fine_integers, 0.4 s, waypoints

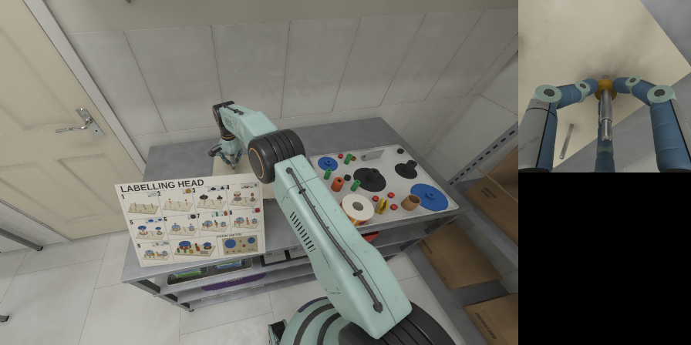R 670 179 910, 0 0 -100, 100 4 0, 22, tips 0 -18 146, 17 10 146, -17 10 146. Base. Head -12 50. Camera 45 194 1564, 63 -14 -76, -21 -98 0
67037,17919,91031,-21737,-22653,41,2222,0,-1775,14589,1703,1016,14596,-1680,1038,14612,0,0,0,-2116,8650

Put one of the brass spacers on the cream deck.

67047,17919,88070,-21746,-22664,6,746,0,-1425,14440,1153,766,14346,-1129,688,14362,0,-21,0,-2116,8650
